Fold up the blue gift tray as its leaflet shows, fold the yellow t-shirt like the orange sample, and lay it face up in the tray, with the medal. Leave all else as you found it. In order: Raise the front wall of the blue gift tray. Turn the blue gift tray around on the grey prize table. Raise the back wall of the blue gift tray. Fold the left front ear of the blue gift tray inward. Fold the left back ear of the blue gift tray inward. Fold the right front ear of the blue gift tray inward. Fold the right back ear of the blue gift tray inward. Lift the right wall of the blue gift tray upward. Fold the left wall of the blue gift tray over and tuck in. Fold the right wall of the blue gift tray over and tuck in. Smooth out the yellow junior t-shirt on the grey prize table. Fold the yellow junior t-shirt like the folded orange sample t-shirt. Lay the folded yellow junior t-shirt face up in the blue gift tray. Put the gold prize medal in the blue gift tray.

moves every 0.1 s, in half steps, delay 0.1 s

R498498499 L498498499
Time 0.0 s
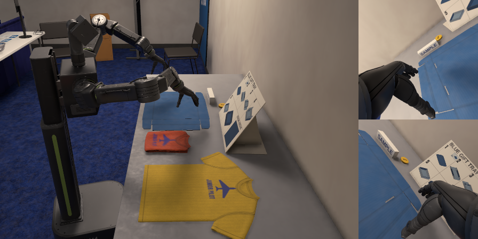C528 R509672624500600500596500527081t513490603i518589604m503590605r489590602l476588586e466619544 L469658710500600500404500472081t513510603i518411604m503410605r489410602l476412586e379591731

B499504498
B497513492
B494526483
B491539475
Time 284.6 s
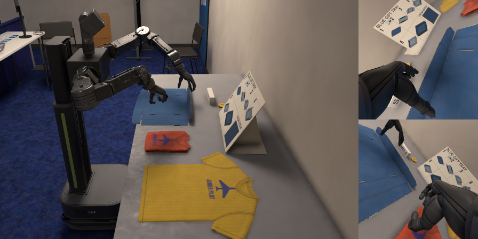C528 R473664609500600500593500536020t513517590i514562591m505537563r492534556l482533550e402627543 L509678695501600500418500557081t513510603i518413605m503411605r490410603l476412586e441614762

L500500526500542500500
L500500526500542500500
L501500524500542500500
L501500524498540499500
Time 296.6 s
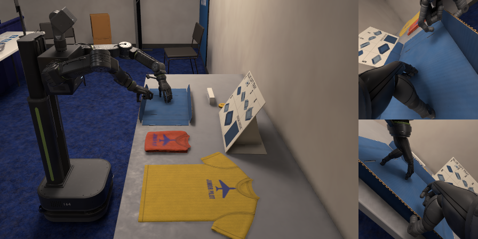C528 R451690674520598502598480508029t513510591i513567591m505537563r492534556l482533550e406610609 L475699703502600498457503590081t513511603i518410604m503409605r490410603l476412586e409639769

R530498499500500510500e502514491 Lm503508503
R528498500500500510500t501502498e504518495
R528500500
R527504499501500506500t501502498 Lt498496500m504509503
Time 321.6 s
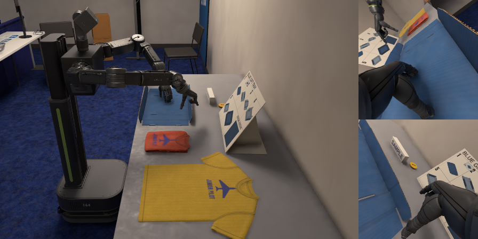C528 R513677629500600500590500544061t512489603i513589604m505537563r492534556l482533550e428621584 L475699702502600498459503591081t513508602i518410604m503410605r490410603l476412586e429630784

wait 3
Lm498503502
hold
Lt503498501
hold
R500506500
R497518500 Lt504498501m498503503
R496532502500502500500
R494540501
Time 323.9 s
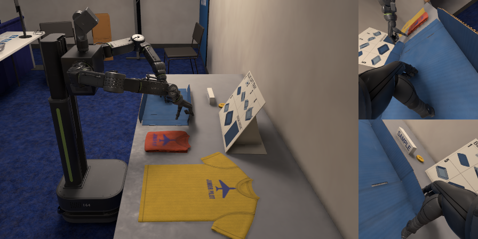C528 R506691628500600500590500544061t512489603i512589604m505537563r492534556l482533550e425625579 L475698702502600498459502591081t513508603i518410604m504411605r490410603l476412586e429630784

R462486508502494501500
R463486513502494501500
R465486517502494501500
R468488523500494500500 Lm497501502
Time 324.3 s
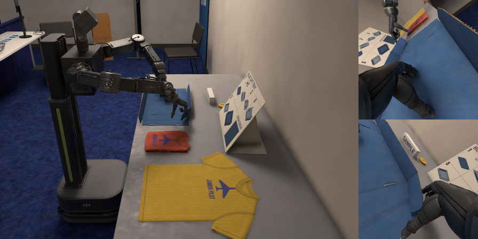C528 R500689629500600500589500546061t512489603i512589604m505537563r492534556l482533550e422624577 L475699702502600498459502591081t513508603i518410604m504411605r490410603l476412586e429630784

R470490527500494500500i501499500
R472492531499494502500e497486500
R476492532499494502500i501500500e500488503
R481492536500494500500e505490507
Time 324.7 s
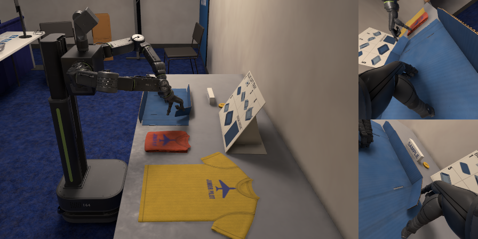C528 R495687633500600500587500549061t512489603i513588604m505537563r492534556l482533550e420622575 L475698702502600498459503591081t513508603i518410604m503410605r490410603l476412586e429630784

R486494538502494501500e509492510
R490496541502494501500 Lt505499500
R494498542500494500500
R497500541500494500500
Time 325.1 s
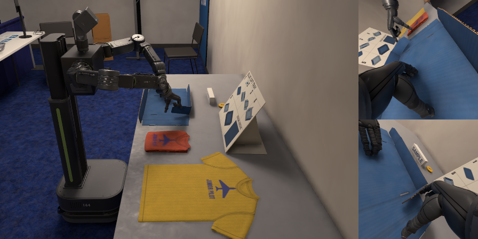C528 R492686640500600500585500552061t512489603i513589604m505537563r492534556l482533550e421621577 L475698702502600498459503591081t513508603i518410604m503410605r490410603l476412586e429630784

R501500543500494500500
R507502542500494500500
R511504540500494500500
R515506538500494500500
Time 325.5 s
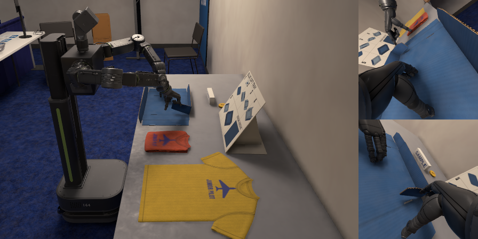C528 R492686648500600500583500556061t512489603i513588604m505537563r492534556l482533550e426620582 L475698702502600498459503591081t513508603i518410604m503410605r490410603l476412586e429630784

R516506534500494500500
hold
Ri501499500
hold
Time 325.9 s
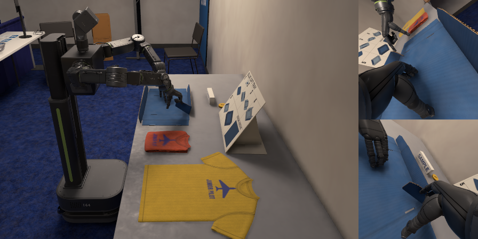C528 R494686653500600500581500558061t512489603i513588604m505537563r492534556l482533550e428620585 L475698703502600498459503591081t513508603i518410604m503410605r490410603l476412586e429630784

Ri500498500
hold
Ri500498501
Ri500497501
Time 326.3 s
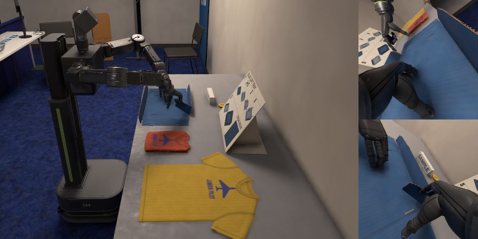C528 R494686653500600500581500558059t512489603i513585604m505537563r492534556l482533550e428621585 L475698702502600498459503591081t513508603i518410604m503410605r490410603l476412586e429630784

Ri500497501
Ri500497501
hold
Ri500498500
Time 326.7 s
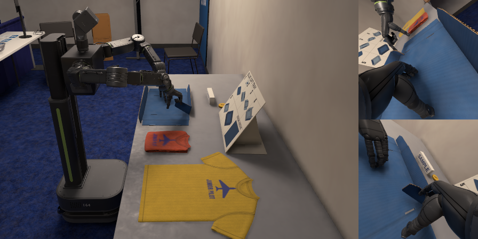C528 R494687653500600500581500558057t512489603i513582606m505537563r492534556l482533550e428621585 L475698702502600498459503591081t513508603i518410604m503410605r490410603l476412586e429630784

Ri500499500
hold
Ri500501500
hold
hold
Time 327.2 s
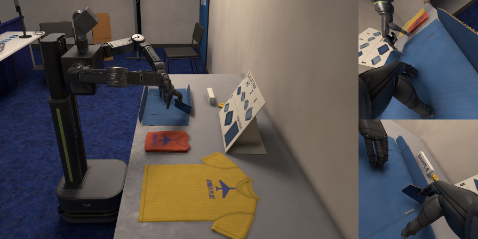C528 R494687653500600500581500558057t512489603i513580606m505537563r492534556l482533550e428621585 L475698702502600498459503591081t513508603i518410604m503410605r490410603l476412586e429630784

hold
hold
Ri500501500
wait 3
Ri500501499
Ri500502499
R498500490
R490496474502500501500e481498479
R486496457e472498469 Lt506499500
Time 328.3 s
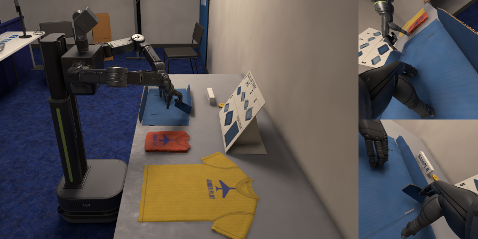C528 R493686652500600500581500558057t512489603i513582605m505537563r492534556l482533550e427620584 L475698703502600498459503591081t513508603i518410604m503410605r490410603l476412586e429630784

R488496446i500504499e467500465
R495498441i500506499e468504466
R502502442i500506499 Lt506499501
R510506441
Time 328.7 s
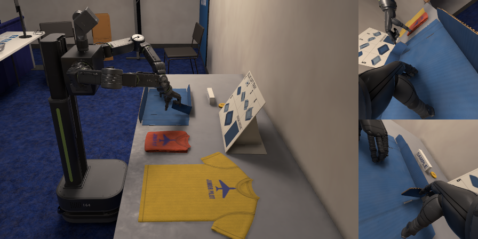C528 R492686643500600500581500558060t512489603i513587604m505537563r492534556l482533550e422621577 L475698703502600498459503591081t513508602i518410604m503410605r490410603l476412586e429630784

R518508444
R524506450
R526502456
R521490465 Lm497501501
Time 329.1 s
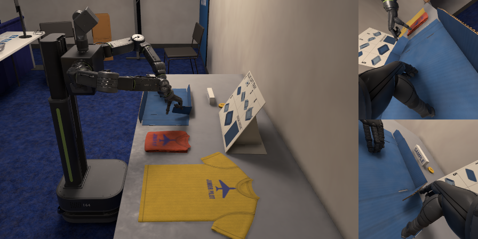C528 R495687633500600501581500558061t512489603i513589604m505537563r492534556l482533550e420624575 L475698702502600498459503591081t513508603i518410604m503411605r490410603l476412586e429630784

R508472475 Lt505498500
R497454485
R489444491
R491454492e485480493
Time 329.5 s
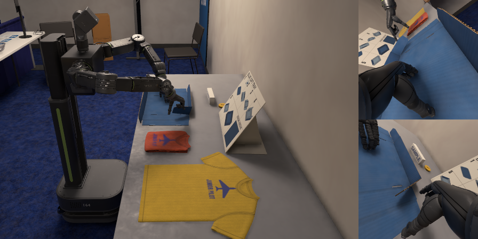C528 R496683629500600500581500558061t512489603i513589604m505537563r492534556l482533550e418623574 L475699702502600498459502591081t513509603i518410604m503410605r490410603l476412586e429630784

R494472498
R498490499
Lm498501502
hold
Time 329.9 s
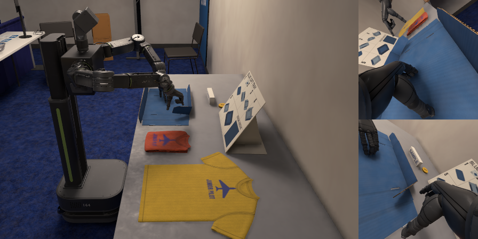C528 R495677628500600500581500558061t512489603i513589604m505537563r492534556l482533550e416621573 L475699702502600498459502591081t513508603i518410604m503410605r490410603l476412586e429630784

hold
Lt504499501
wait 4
Lt504498500
hold
hold
Lt504498501
hold
hold
hold
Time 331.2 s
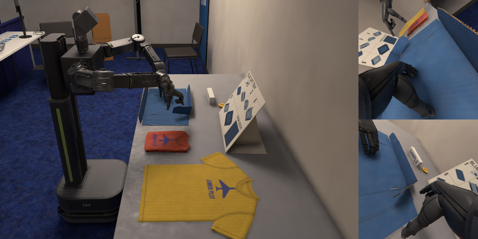C528 R495677628500600500581500558061t512489603i513589604m505537563r492534556l482533550e416621573 L475698702502600498459503591081t513508603i518410604m503410605r490410603l476412586e429630784

Lt504498500
Lt504499500
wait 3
Lm497500501
hold
hold
R471498497500488500500
R438496493500478500500
R415494489500470500500
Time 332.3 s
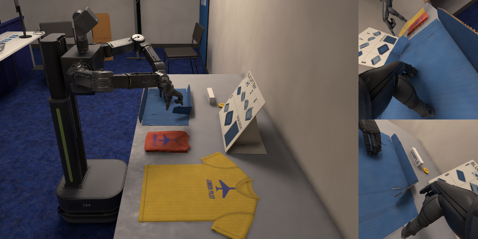C528 R492676628500600500579500561061t512489603i513589604m505537563r492534556l482533550e415621572 L475699702502600498459502591081t513508603i518410604m503410605r490410603l476412586e429630784

R409494487500468500500 Lm497500502
R411496488500466500500
R410496490502466501500
R410496490500466503500
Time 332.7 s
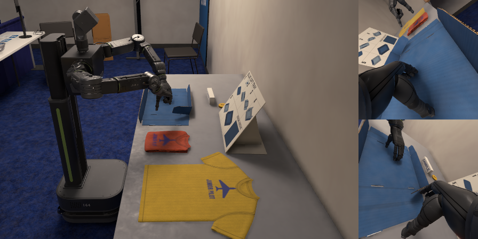C528 R475675625501600500565499576061t512489603i513589604m505537563r492534556l482533550e402626563 L475698702502600498459503591081t513508603i518410604m503410605r490410603l476412586e429630784

R408496489500466503500
R414502491499464502500
R420508493499462502500
R426516495500462503500 Lt503499500
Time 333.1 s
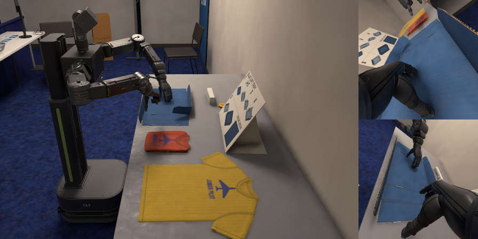C528 R461675624501600500550499587061t512489603i513589604m505537563r492534556l482533550e393629559 L475698702502600498459503591081t513508603i518410604m503410605r490410603l476412586e429630784

R430520497500460503500
R432522498500460503500 Lm498500501
R432524498500460503500 L500524503
R433524496500460503500
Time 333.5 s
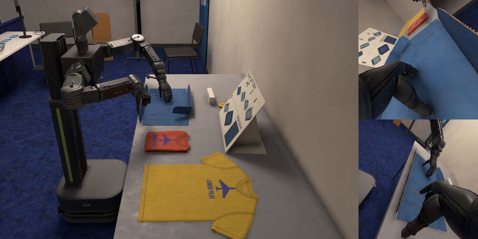C528 R449678623501600500529500596061t512489603i513589604m505537563r492534556l482533550e386633557 L475698702502600498459503591081t513508603i518410604m503410605r490410603l476412586e429630784

R437524497499462502500
R456516500500472500500
R477508499
hold
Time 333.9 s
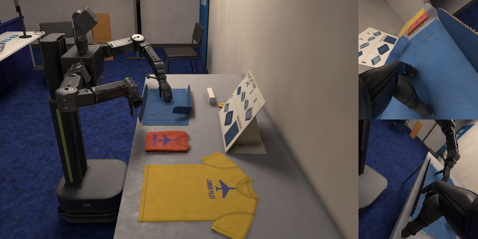C528 R439682622501600500508500600061t512489603i513589604m505537563r492534556l482533550e380635556 L475699702502600498459502591081t513508603i518410604m503410605r490410603l476412586e429630784

R500502500
R502502501500500503500
hold
hold
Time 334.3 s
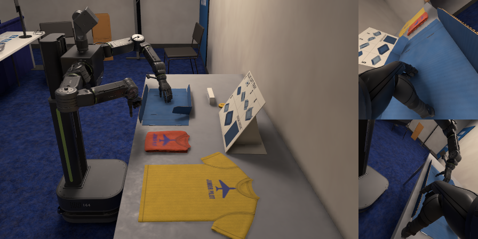C528 R438682622500600500508500600061t512489603i513589604m505537563r492534556l482533550e380635556 L475699702502600498459502591081t513508603i518410604m503410605r490410603l476412586e429630784

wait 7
Lm498500502
hold
R503506500
R503520500
R503532500
R502540501
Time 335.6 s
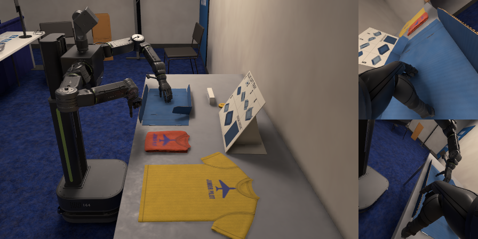C528 R438684622500600500508500600061t512489603i513589604m505537563r492534556l482533550e380636556 L475698702502600498458503591081t513508603i518410604m503410605r490410603l476412586e429630784

R503540503
R502542501
R508534499
R517522496
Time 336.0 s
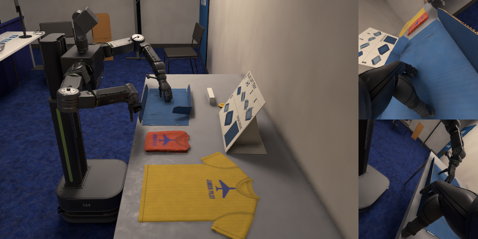C528 R438691622500600500508500600061t512489603i513589604m505537563r492534556l482533550e381636556 L475698702502600498458503591081t513508603i518410604m503410605r490410603l476412586e429630784

R528506495
R534496494
R539492496e532484506 Lm498500501e505506491
R540490499
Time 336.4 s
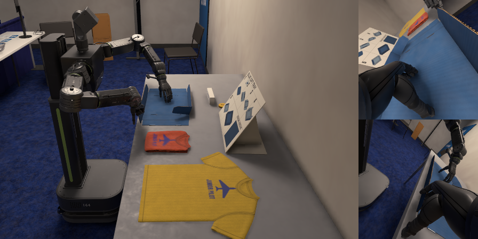C528 R442692621500600500508500600061t512489603i513589604m505537563r492534556l482533550e384636556 L475698702502600498458503591081t513508603i518410604m503410605r490410603l476412586e429630784

R541490503
R540490508
R539490512 Lm497500501
R538490516i499500500
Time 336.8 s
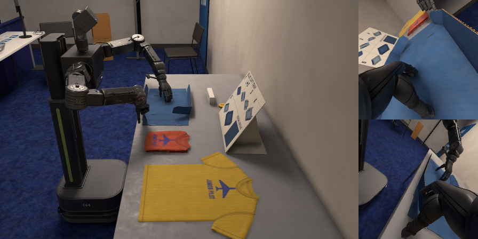C528 R450690622500600500508500600061t512489603i513589604m505537563r492534556l482533550e392632558 L475698702502600498458503591081t513508603i518410604m504410605r490410603l476412586e429630784

R536490519
R534492525e537480515
R531492528e538482516
R528492531
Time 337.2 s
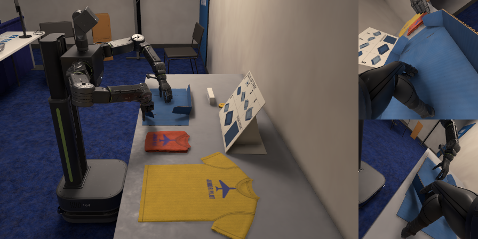C528 R455688625500600500508500600061t512489603i513589604m505537563r492534556l482533550e397631560 L475699702502600498459502591081t513509603i518410604m503410605r490410603l476412586e429630784

R526492532
R520494535
R519496537
R515498538i499501499
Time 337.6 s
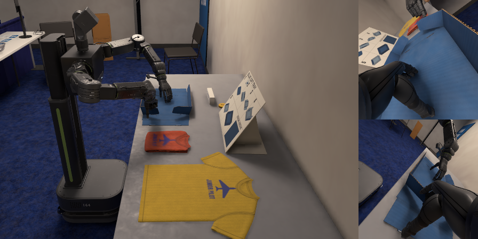C528 R460687631500600500508500600061t512489603i513588604m505537563r492534556l482533550e404628564 L475699702502600498459502591081t513509603i518410604m503410605r490410603l476412586e429631784

R511500540
R505500541i499502499
R501500543
R497500541i500505498
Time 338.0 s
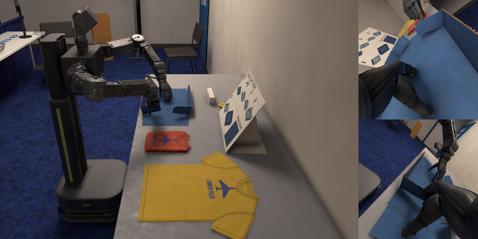C528 R461687637500600500508500600059t512489603i512586605m505537563r492534556l482533550e408627566 L475699702502600498459502591081t513509603i518410604m503410605r490410603l476412586e429631784

R494502539i501505498e518488513
R489504538500500500500i501506498 Lm497500502
R486504538
R482506537
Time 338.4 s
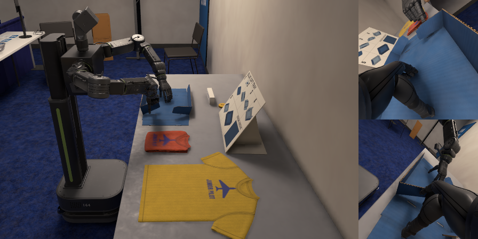C528 R460687644500600500508500600060t512489603i513587604m505537563r492534556l482533550e412625569 L475699702502600498459502591081t513509603i518410604m503410605r490410603l476412586e429630784

R484506531i500503499
R490504518
Ri500501500
hold
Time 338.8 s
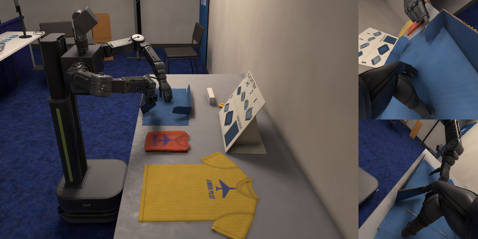C528 R457688649500600500508500600062t512489603i513592603m505537563r492534556l482533550e414625570 L475698702502600498459503591081t513508603i518410604m503410605r490410603l476412586e429631784

Ri500499500
Ri501499501
Ri501498501
hold
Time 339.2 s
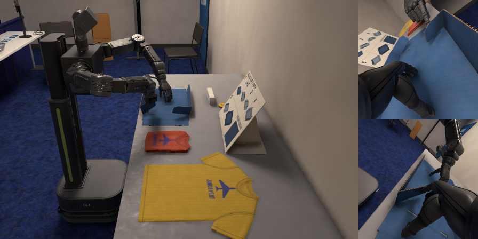C528 R457688649500600500508500600062t512489603i513591603m505537563r492534556l482533550e414625570 L475698702502600498459503591081t513508603i518410604m503410605r490410603l476412586e429631784

hold
Ri500499500
hold
Ri500499500
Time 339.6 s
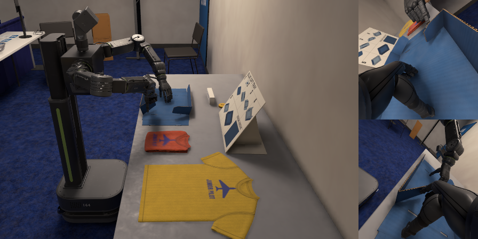C528 R457688649500600500508500600061t512489603i513589604m505537563r492534556l482533550e414625570 L475698702502600498459503591081t513508603i518410604m503410605r490410603l476412586e429631784

hold
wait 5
Ri500499500
Ri500497501
Ri500497501
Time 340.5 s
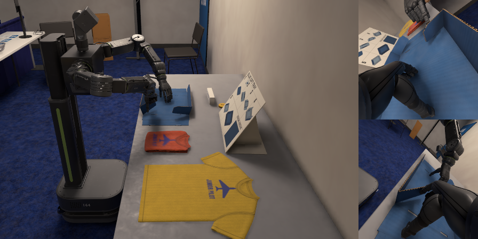C528 R457688649500600500508500600060t512489603i513587604m505537563r492534556l482533550e414625570 L475698702502600498459503591081t513508603i518410604m503410605r490410603l476412586e429631784

Ri500496501
Ri501496501
R504500495
R513498482i501498501
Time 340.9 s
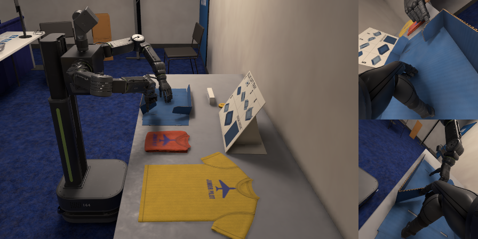C528 R457688649500600500508500600058t512489603i513583605m505537563r492534556l482533550e414625570 L475698702502600498459503591081t513508603i518410604m503410605r490410603l476412586e429631784

R520494467i500498501
R520494454i500503500
R518496447i499506498
R511498446i499507498
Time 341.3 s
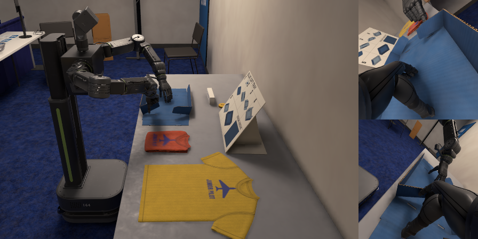C528 R460687644500600500508500600058t512489603i513583606m505537563r492534556l482533550e412626569 L475698702502600498459503591081t513508603i518410604m503410605r490410603l476412586e429631784

R505500444e468504482
R495502446i500504499
R489504447
R483506449
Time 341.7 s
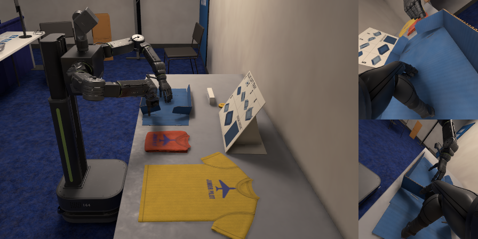C528 R460687634500600500508500600061t512489603i513588604m505537563r492534556l482533550e407627565 L475698702502600498459503591081t513508603i518410604m503410605r490410603l476412586e429631784

R480502455
R484488466
R494470479 Lm498500501
R499456489
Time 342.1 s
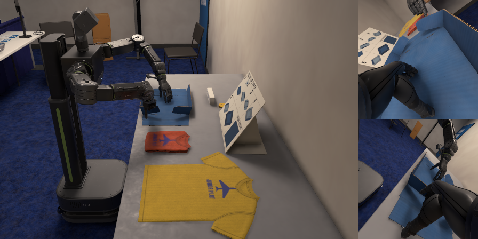C528 R457686627500600500508500600061t512489603i513588604m505537563r492534556l482533550e399629561 L475698702502600498459503591081t513508603i518410604m503410605r490410603l476412586e429631784

R504450493
R507446495
R505450497
R504468498
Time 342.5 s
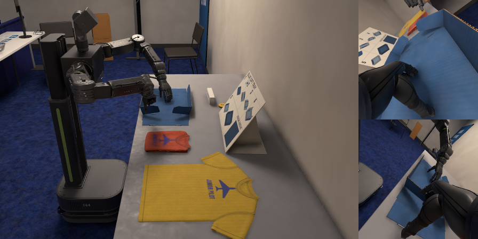C528 R457677625500600500508500600061t512489603i513588604m505537563r492534556l482533550e397628561 L475699702502600498459502591081t513508603i518410604m504410605r490410603l476412586e429631784

hold
R503498500 Lm497500501
hold
hold
R502500501
